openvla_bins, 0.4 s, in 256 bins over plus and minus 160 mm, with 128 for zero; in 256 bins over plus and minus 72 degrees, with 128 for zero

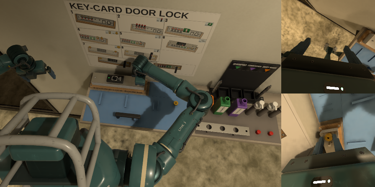R 6 -70 1105, 3 28 96, -12 95 -27, 30. L -479 -76 1010, -1 36 93, 99 -12 6, 110. Base. Camera 1034, 0 -44 -90

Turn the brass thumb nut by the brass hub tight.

146 137 123 128 128 128 68 128 128 128 128 128 128 255 128 128 128
